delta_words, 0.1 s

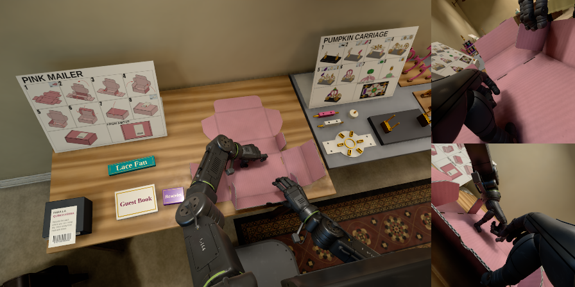R 274 857 228, -26 85 46, -41 -53 74, 61, tips 14 1 104, 18 74 105, 3 75 105, -10 75 102, -23 77 91. L 208 914 351, 32 94 -11, -92 28 -27, 32, tips 12 -8 92, 13 -69 91, 6 -37 63, -9 -33 55, -18 -33 50. Base. Camera 925, 6 90 43, 100 -6 0

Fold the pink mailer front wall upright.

R left 8 away 20 tipnear 10 ccw 5 tipright 7 close 15t498509501i500500500m500501500r500500500l500500500 L down 11 near 3 tipright 1 open 8t499508499i500500500m500500500r500500501l500500500 B500500500
